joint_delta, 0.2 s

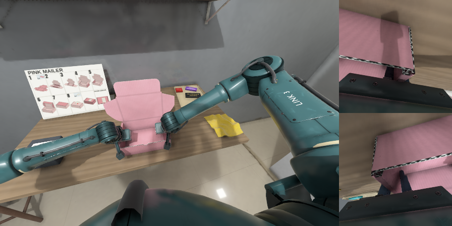R joints 98 24 -127 108 -131 59 -73, 499 -99 41, 54 -2 -84, 4 100 1, 23. L joints 66 37 -88 106 39 -73 73, 509 123 25, 50 -2 -87, 4 100 1, 9. Torso joints 377. Base. Head -14 41. Camera 107 -21 513, 73 -18 -66, -25 -97 0

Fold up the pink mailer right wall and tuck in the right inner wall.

R500503498496507495491491 L487496491485486518503491 T499 B500500500 E500500
